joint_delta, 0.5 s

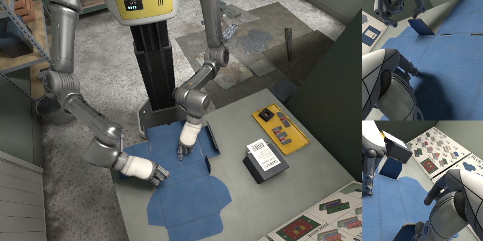R joints 35 30 -36 85 69 -45 -31, 705 -91 76, 17 29 -94, 48 81 33, 20, tips 16 29 119, 16 83 124, 7 47 80, -11 43 71. L joints 19 12 -37 98 14 -67 13, 589 43 15, 1 -1 -100, -84 55 -1, 73, tips 9 10 132, 16 -111 135, 7 -47 80, -11 -44 71. Torso joints 879. Base. Camera 896 -21 766, -51 9 -86, 22 97 -3

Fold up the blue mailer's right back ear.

R505427470425465550483509t498490504i500500500m500500500r500500500 L494500499498496511499485t501496501i502497498m500500499r500500500 B500500500
